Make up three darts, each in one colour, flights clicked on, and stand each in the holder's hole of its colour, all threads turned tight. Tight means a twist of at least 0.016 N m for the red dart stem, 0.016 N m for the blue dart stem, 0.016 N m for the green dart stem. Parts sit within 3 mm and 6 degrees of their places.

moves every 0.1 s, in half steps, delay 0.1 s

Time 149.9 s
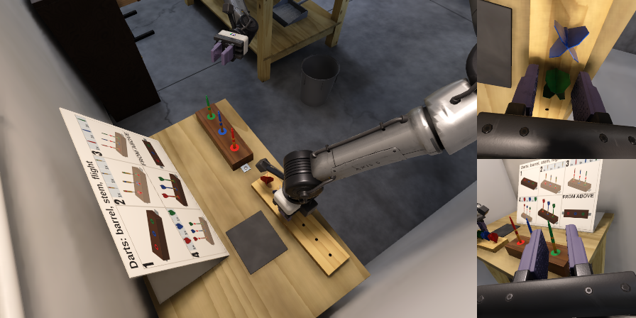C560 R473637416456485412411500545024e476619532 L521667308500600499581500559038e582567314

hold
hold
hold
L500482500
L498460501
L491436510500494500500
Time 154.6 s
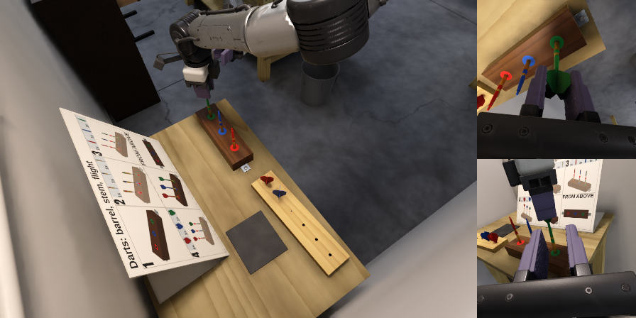C560 R473638416456485412411500545024e475619532 L466641385500600499522501597025e526562341

hold
hold
hold
L500496500
L500482500
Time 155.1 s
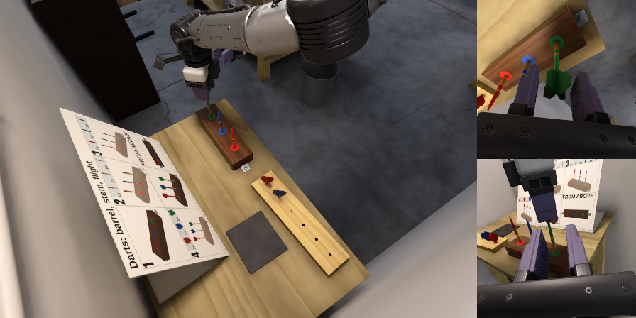C560 R473637416456485412411500545024e475619532 L466641385500600499522501597040e526562341

L503466497500502500500
L514452481500508500500
L528450462501514498503
L543472439501520498500
L553502424500522500500e563490449
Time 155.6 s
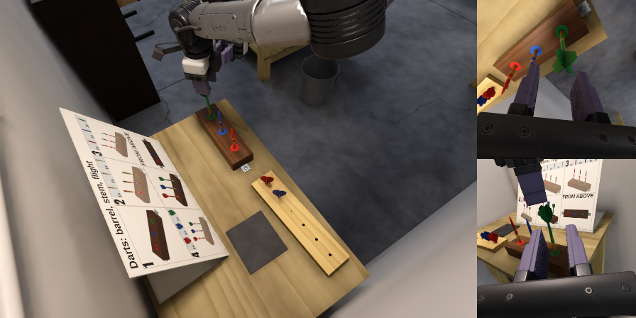C560 R473637416456485412411500545024e475619532 L468633382500600499526501596040e530556336

L559522417500524500500e569498449
L559528417500524500500e569506456
L559534419501524498500e570510460
L556534421500524500500e568508466
L559538419500522500500e570510468
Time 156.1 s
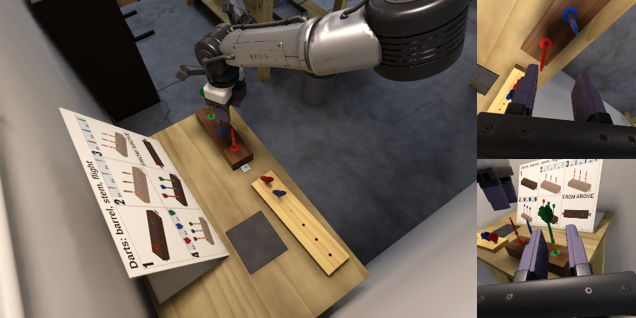C560 R473637416456485412411500545024e475618532 L484636359500600500549500587043e549556323

L559534419500522500500e569506472
L557536419498524499500e561508478
L556536421498524499500
L556536421500522500500
L556534421500522500500
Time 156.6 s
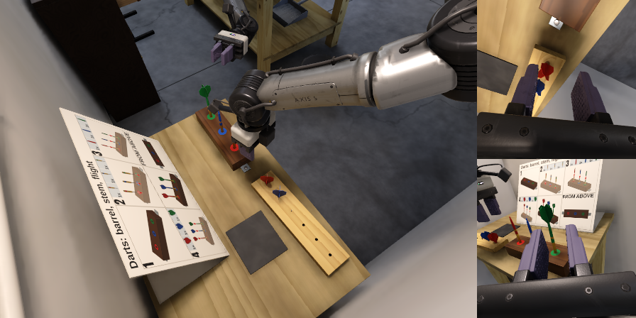C560 R473638416456485412411500545024e475619532 L498645340500600499565501576043e567558316

L553536426500522500500
L546538436500520500500
L531534457500516500500e515508498
L517528476500510500500
L505516489
